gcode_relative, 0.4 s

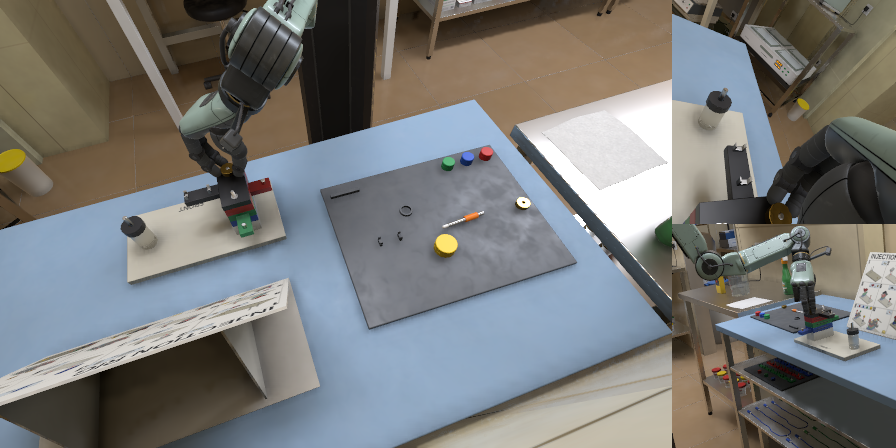R 571 -47 132, 0 0 -100, -16 -99 0, 19, tips 18 37 148, 31 75 150, 8 75 150, -14 52 68. Base. Camera 936 246 600, -51 -14 -85, -20 98 -4

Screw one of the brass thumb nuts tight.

G91 G1 X-1.4 Y-0.9 Z-0.1 A0.1 B0.0 C27.7 S30.2
M100 (thumb) 0.4 -5.7 0.0
M100 (index) 0.2 6.6 0.0
M100 (middle) -0.1 5.9 0.1
M100 (ring) 0.0 -2.1 6.0
